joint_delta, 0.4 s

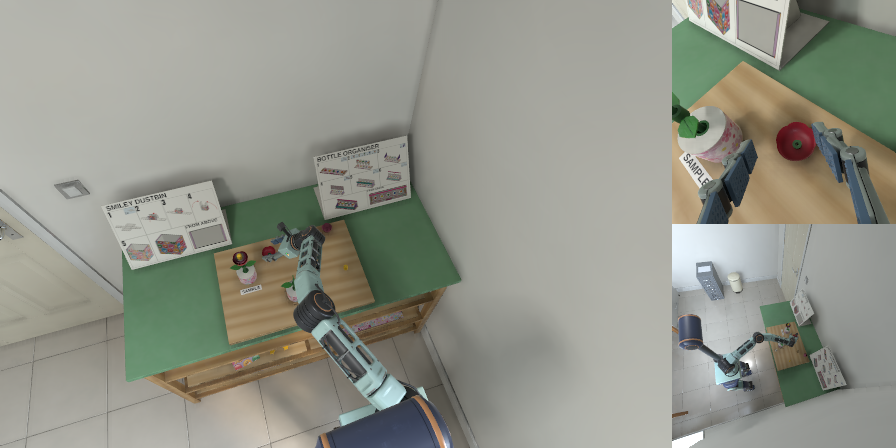R joints -31 75 -49 64 104 59 83, 772 235 101, 40 54 -74, 80 -60 -1, 70. Torso joints 441. Camera -36 221 1522, 51 -16 -85, -30 -95 0

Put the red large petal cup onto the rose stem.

R519524508453503487511500
